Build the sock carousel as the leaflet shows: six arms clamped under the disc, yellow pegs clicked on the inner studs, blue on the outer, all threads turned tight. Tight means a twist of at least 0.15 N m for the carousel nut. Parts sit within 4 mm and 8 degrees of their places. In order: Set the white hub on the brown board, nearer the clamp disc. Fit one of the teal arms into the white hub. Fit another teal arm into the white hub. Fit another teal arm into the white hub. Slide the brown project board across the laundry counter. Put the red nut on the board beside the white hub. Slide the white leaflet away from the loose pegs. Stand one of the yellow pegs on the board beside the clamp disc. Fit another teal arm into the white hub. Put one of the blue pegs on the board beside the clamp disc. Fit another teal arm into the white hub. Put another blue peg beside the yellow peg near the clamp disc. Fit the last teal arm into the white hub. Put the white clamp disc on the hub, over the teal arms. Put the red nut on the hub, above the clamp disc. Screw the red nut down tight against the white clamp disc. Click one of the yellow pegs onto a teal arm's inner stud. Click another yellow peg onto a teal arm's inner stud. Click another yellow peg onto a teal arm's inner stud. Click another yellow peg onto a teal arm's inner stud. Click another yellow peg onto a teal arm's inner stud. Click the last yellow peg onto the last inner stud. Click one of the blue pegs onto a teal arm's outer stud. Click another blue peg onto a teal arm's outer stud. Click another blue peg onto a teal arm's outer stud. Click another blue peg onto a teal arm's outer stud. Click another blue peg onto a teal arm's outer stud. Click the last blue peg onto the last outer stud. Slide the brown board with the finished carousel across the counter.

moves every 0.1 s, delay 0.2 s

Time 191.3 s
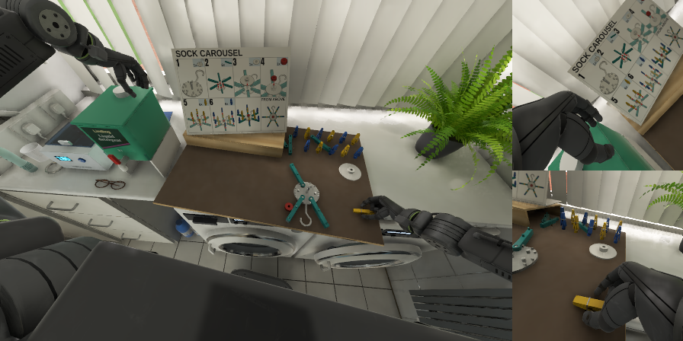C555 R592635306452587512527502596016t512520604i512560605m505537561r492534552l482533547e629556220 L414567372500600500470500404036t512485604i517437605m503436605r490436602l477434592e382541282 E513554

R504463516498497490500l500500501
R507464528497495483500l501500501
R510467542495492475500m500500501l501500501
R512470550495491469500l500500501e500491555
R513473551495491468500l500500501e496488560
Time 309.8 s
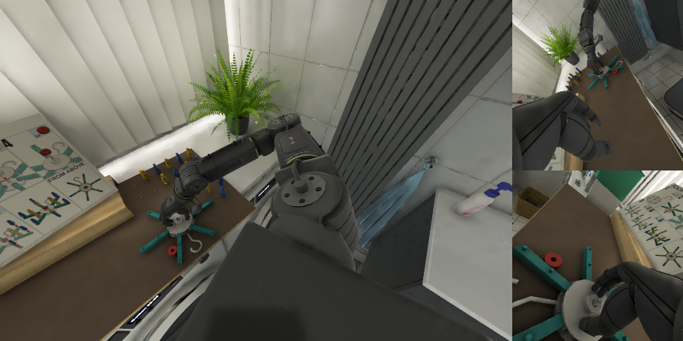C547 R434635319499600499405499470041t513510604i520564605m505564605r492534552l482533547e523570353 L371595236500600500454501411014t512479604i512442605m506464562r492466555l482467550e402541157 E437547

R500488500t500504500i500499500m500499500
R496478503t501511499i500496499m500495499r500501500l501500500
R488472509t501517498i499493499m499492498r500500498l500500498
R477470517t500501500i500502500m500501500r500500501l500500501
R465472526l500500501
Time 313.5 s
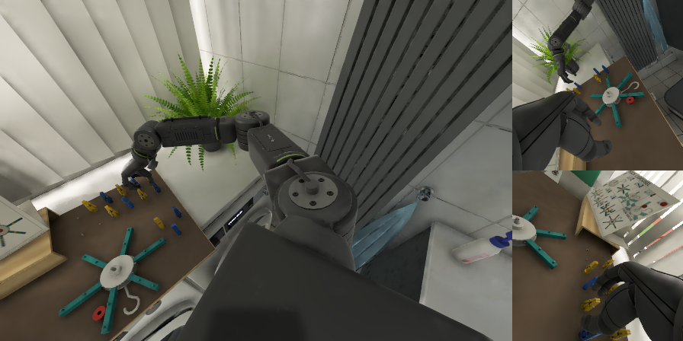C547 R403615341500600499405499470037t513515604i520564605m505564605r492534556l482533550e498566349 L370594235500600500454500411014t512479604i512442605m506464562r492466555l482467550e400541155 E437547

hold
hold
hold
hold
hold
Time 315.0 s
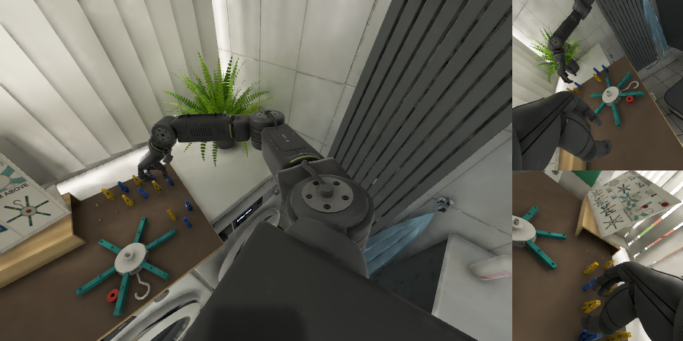C547 R418615353500600499402500482037t513515604i520564605m505564605r492534556l482533550e514566350 L373594251500600500444501417014t512479604i512442605m506464562r492466555l482467550e394541169 E444547

E642506
E640506
E625505
E600504
E565503
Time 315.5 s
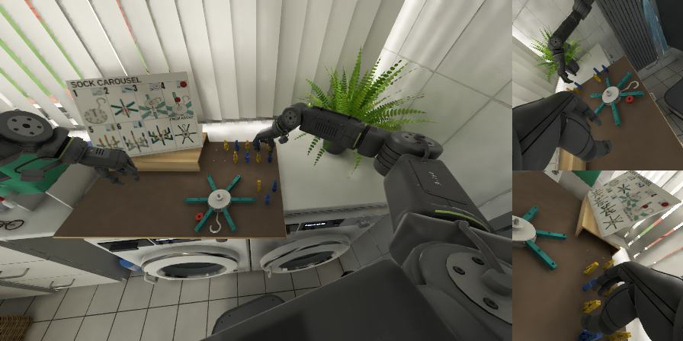C549 R519614378499600499414500551037t513515604i520564605m505564605r492534556l482533550e590566312 L418594330501600500403501474014t512479604i512442605m506464562r492466555l482467550e380540255 E485548

hold
hold
hold
hold
hold
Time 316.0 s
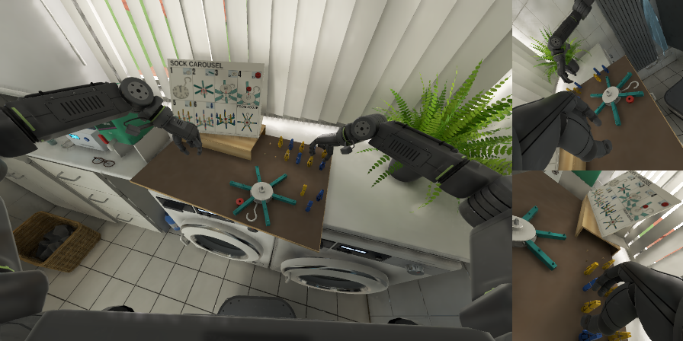C550 R561614366499600500432500574037t513515604i520564605m505564605r492534556l482533550e610565283 L450594350501600500400501503014t512479604i512442605m506464562r492466555l482467550e392540288 E502549

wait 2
Lt500502501i500498501m500500501
Lt500509502i500490502m499499511
Lt500519501i502482501m498486530
Lt500525499i505476499m498465539
Lt500522497i505481497m499451528
Li505488498m502462512
Lm502478501
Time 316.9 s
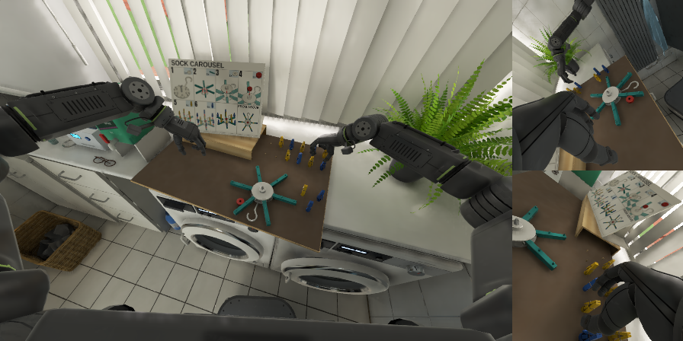C550 R561614366499600500432500574037t513515604i520564605m505564605r492534556l482533550e610565283 L450594350501600500400501503048t512497606i514423607m504451594r492466555l482467550e393540289 E502549

hold
hold
hold
hold
hold
L513511492500490500500t500491501i500507501m500505500
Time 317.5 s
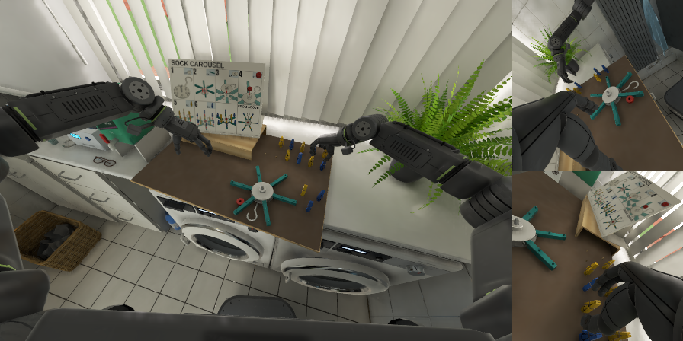C550 R561614366499600500432500574037t513515604i520564605m505564605r492534556l482533550e610565283 L450594350501600500400501503081t512510603i519411604m505410605r492466555l482467550e393540289 E502549

L526524485500479500500t500485501i500512501m500510500
L539536478500468501500t500484501i501513500m500512500
L546542474501462500500t500487500i501511500m500512500
L548541473501462499500t500493500i500511500m500512500e510488508
L546539473501465498500t500494500i500505500m500511500e516492515
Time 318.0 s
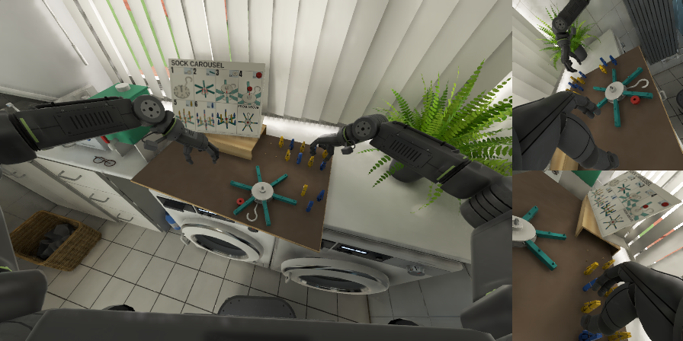C550 R561614366499600500432500574037t513515604i520564605m505564605r492534556l482533550e610565283 L459602346498600500402498479059t512495604i520425605m505421605r492466555l482467550e391540287 E502549

L545538472500467498500i500505500m500505500e518512520
L547541472500466498500t500499500i500501500m500500499e520536524
L546541474501466498500t501494500i500504500m500501500l500500499e522551526
Re499500501 L540538481503469497500t501500500i500501500m500501500l500501500e524550523
L530530486503477497500t500495500i500503500m500504500l500500499
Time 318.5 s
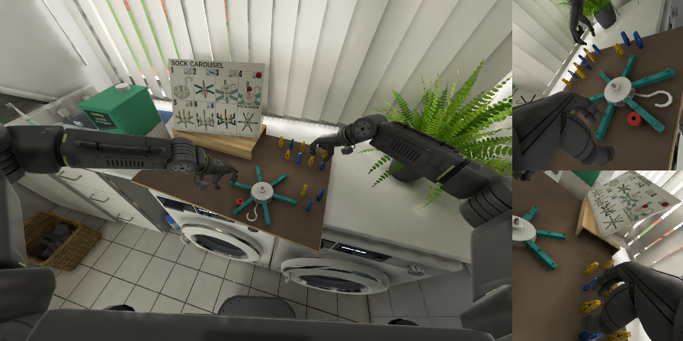C550 R561614366499600500432500574037t513515604i520564605m505564605r492534556l482533550e610565283 L476620335497600498424496435043t512488604i520434605m505432605r492466555l482467550e396541293 E502549

L518519492503486498500t500502500i500499500m500502500l500500501
L508509495
hold
hold
hold
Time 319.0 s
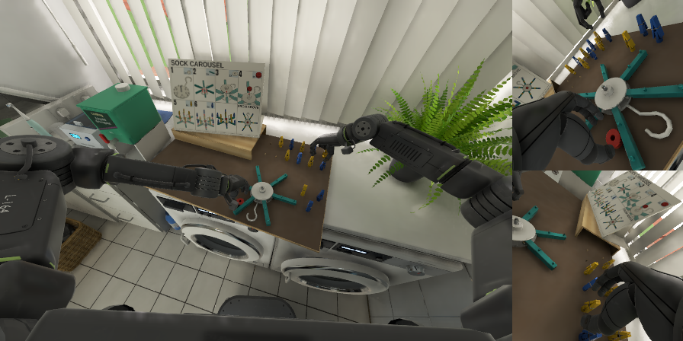C550 R561614366499600500432500574037t513515604i520564605m505564605r492534556l482533550e610565283 L486629331500600500443500418039t513486604i520435605m505435605r492466555l482467550e403556299 E502549

L499508500
L499516500499500499500
L499521500
L499521499t500497500i500503500m500502500
L499516499t500495500i500505500m500505500
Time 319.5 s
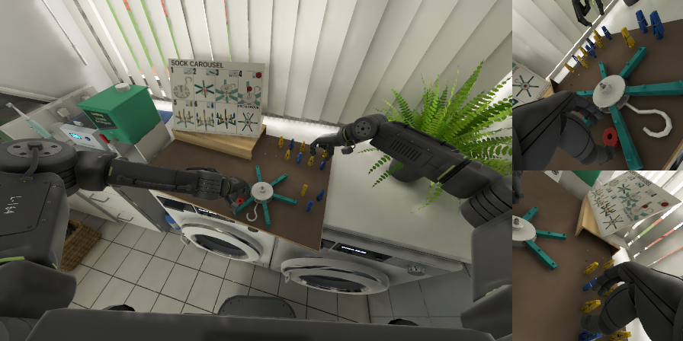C550 R561614366499600500432500574037t513515604i520564605m505564605r492534556l482533550e610565283 L486632331500600500443500418040t513487604i520434605m505435605r492466555l482467551e404558299 E502549

L499511498i500505500
Lt500496500i500505500m500504500
L500502499t500496500i500505500m500504500
Lt500496500i500505500m500504500
Lt500496500i500505500m500504500
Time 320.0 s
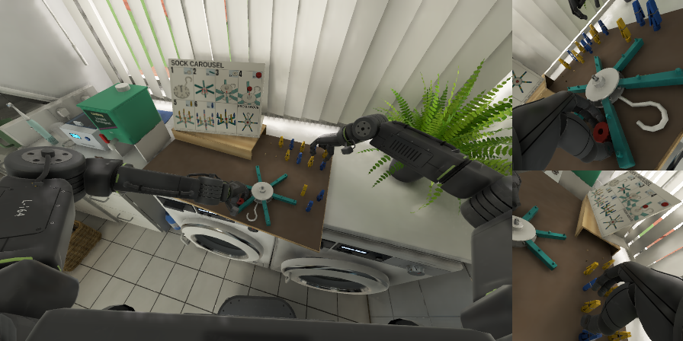C550 R561614366499600500432500574037t513515604i520564605m505564605r492534556l482533550e610565283 L486638331500600499443500418029t513482604i520441605m505440605r492466555l482467551e404562299 E502549

Lt500496500i500506500m500504500
Lt500501500i500501500m500504500
Lt500496499i499502499m500501500l500500499
Lt501490498i499505499m500502499r500500499l500500498
Lt501484496i499507498m500504498r500500497l501500498
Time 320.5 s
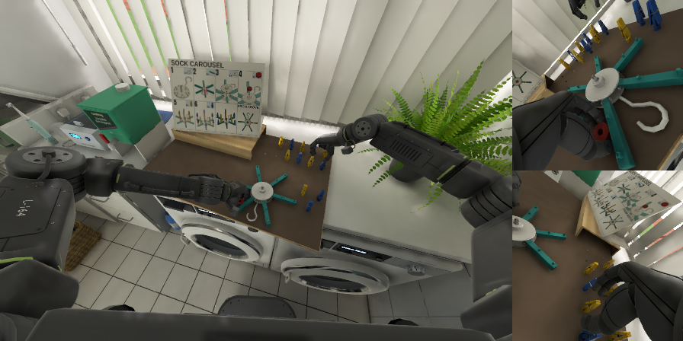C550 R561614366499600500432500574037t513515604i520564605m505564605r492534556l482533550e610565283 L486638331501600499443500418023t513481605i520445606m505445605r492466555l482467551e404562299 E502549

Lt501484496i499508498m500506498l501500498
Lt501484496i499509497m500508497r500500498l501499498
Lr500500498l501500498
Lr500500498l500500498
L500499498r500500498l500500498
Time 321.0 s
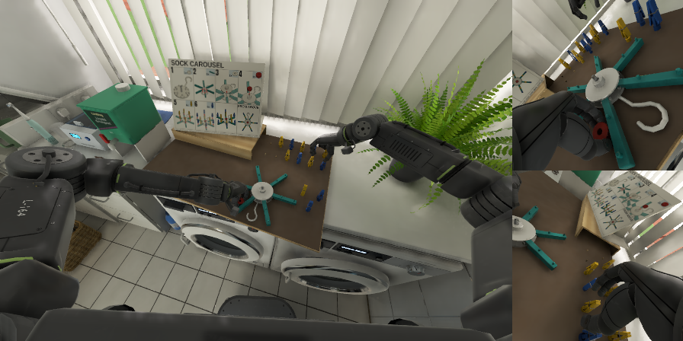C550 R561614366499600500432500574037t513515604i520564605m505564605r492534556l482533550e610565283 L486638331501600499443500418020t513478604i521446605m506445605r492466552l483467547e404562299 E502549

hold
Lr500500498l500500498
L499499499
hold
Lt502484495r499499499l500499499
L500495499
L501488500
L506480502
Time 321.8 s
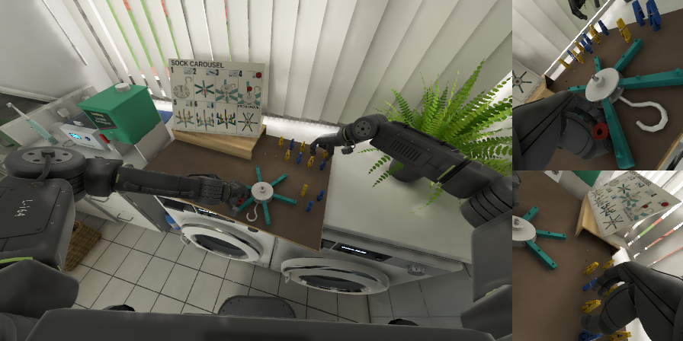C550 R561614366499600500432500574037t513515604i520564605m505564605r492534556l482533550e610565283 L486638331501600499443500418020t513478604i521446605m506445605r492465548l482466544e404562299 E502549

L514473506r500499499l500499499e510483509
L525468512e522478516
L538465519
L544469522
L543476521
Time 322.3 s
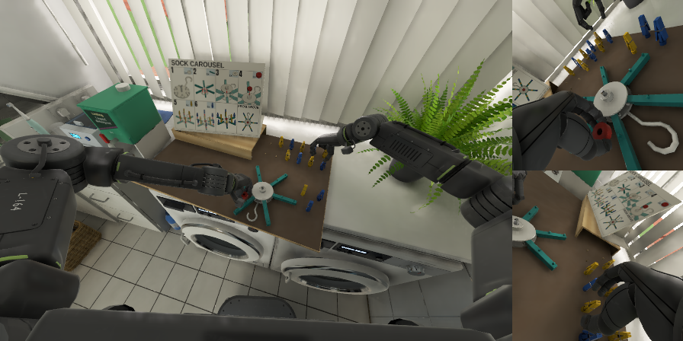C550 R561614366499600500432500574037t513515604i520564605m505564605r492534556l482533550e610565283 L491629334501600499443500418020t513478604i521446605m506445605r491464547l482465543e407557302 E502549

L534488516
L522499510
L511505505
L504505502
L501503500
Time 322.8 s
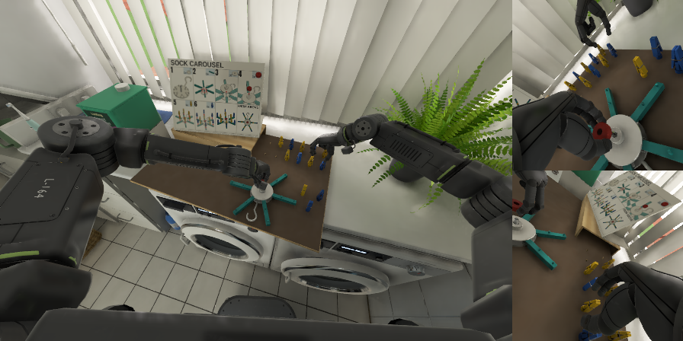C550 R561614366499600500432500574037t513515604i520564605m505564605r492534556l482533550e609565283 L505622341500600499443499418020t513478604i521446605m506445605r491464547l482465543e421553309 E502549

L500501499501500500500
hold
hold
L499500499
hold
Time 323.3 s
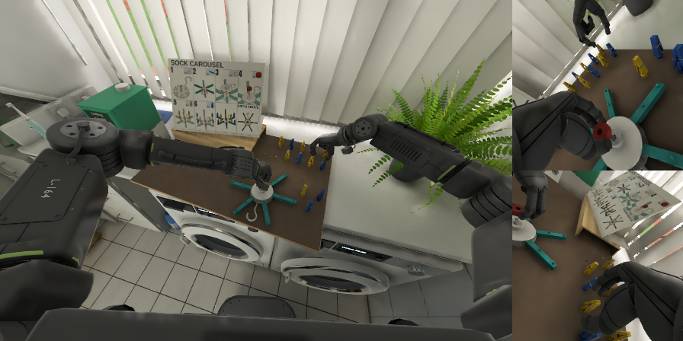C550 R561614366499600500432500574037t513515604i520564605m505564605r492534556l482533550e610565283 L506624342500600500443500418020t513478604i521446605m506445605r491464547l482465543e422554309 E502549

L499501499500500499500
L499503499
L499505499t503484496i498508498
L499507499
L499507499
L499507499
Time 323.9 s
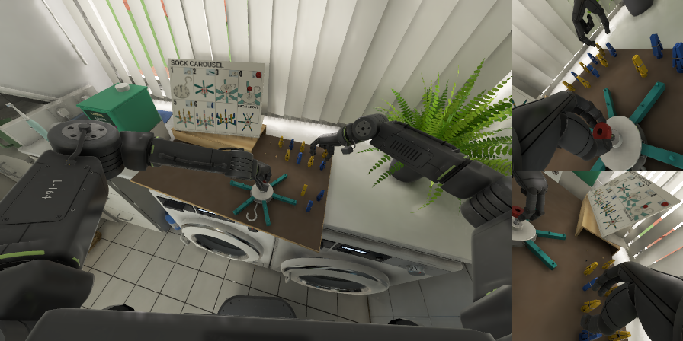C550 R561614366499600500432500574037t513515604i520564605m505564605r492534556l482533550e610565283 L506625342501600500443500418020t514478604i521446606m506445605r491464547l482465543e422555309 E502549

L499507499
L499507499e504503501
L499507499e504503501
L499505499e503500501
Lt500485495i498509497e503500501
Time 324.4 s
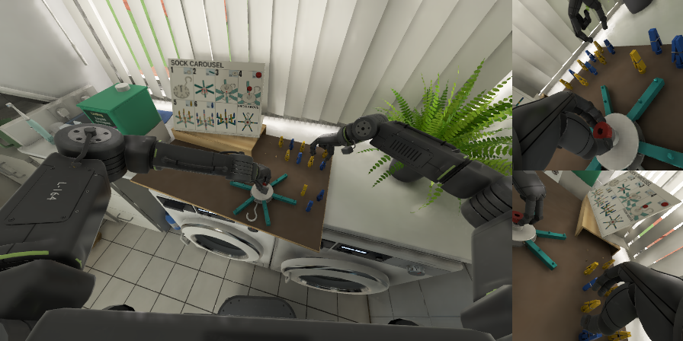C550 R561614366499600500432500574037t513515604i520564605m505564605r492534556l482533550e610565283 L506628342501600500443500418020t514478605i520445606m506445605r491464547l482465543e423557309 E502549

hold
L499499499
L499499499
hold
hold
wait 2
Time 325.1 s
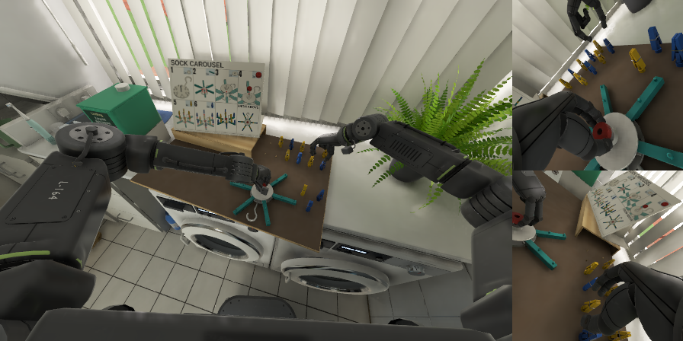C550 R561614366499600500432500574037t513515604i520564605m505564605r492534556l482533550e609565283 L506629342501600500443500418020t514478604i520446605m506445605r491464547l482465543e423557309 E502549

hold
Rt507503501i500505500m500502501
Rt528517497i501517499m500512502r500498506l500499502
Rt542535486i502541489m500534500r498513534l499502518
Rt536549471i502546480m499549490r494553544l492524536
Rt510554463i501534479m498548479r494581522l485562524 Lt499485496i499509498
Rt491540471r496569495l485566502
Rt491520485i500506494m499512491l489543486
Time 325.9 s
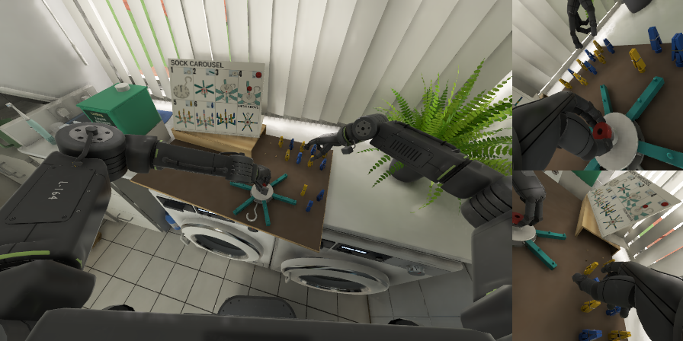C550 R561614366499600500432500574040t560555585i522610592m505607602r488564601l480545581e610565283 L506629342501600500443500418020t514478604i520446605m506445605r491464547l482465543e423557309 E502549

Rt494505497i498498503m500501499l497514489
Rt497493506i494476518m499477515r501490506l499500499
Rt491480510i492449525m500433512r502455513l503476513
Rt483469508i495435517m501417480r505425491l511444504
Rt473463498i498449504m502441461r505436463l515438477
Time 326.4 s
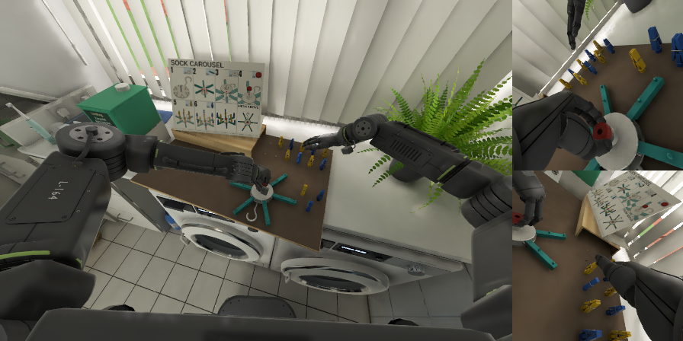C550 R561614366499600500432500574015t548580569i518605596m503611599r486608593l466598577e609565283 L506629342501600500443500418020t513478604i520446606m506445605r491464547l482465543e423557309 E502549

Rt478471494i501468497m501477467r504467460l510461464
Rt487484496i500488497l506489474
Rt495494499i500495499m500499494
Rt497497498i500498499r500500495l501500496 L499500499500501500500t500484495
Ri500498500 L499501498500517500500t501479493i499511496m499510496
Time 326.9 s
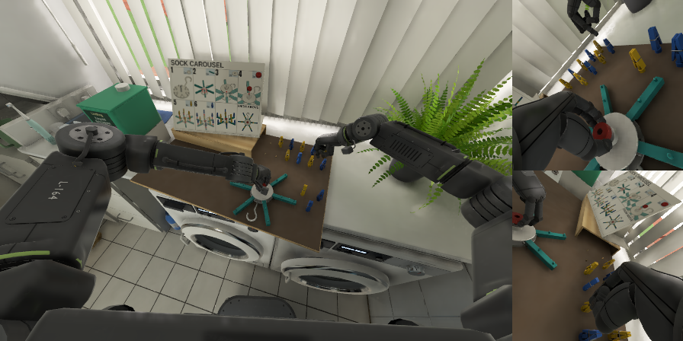C550 R561614366499600500432500574000t520539569i514542605m505536566r491534560l481533554e609565283 L506629342501600500443500418020t513478604i520446606m506445605r491464547l482465543e423557309 E502549

Rt499499499i500499500 L499501497499539501500
Rl500500499 L498501497499550500500
L498500499500548499500
L498499502501542498500e502502501
L499499502502541498500e495535498
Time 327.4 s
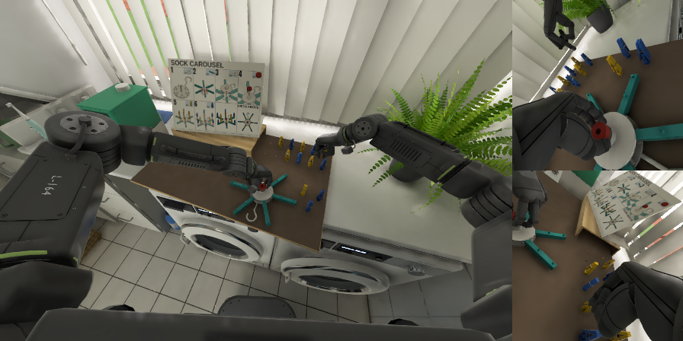C550 R561614366499600500432500574000t518537568i514540605m505537563r491534556l481533550e610565283 L506629341499600498416498446018t512476604i521447605m504444605r491464547l482465543e423551309 E502549

L499500501501549499500e497558496
L499500499499557498500
L499499498499546497500
hold
L500499497499512498500
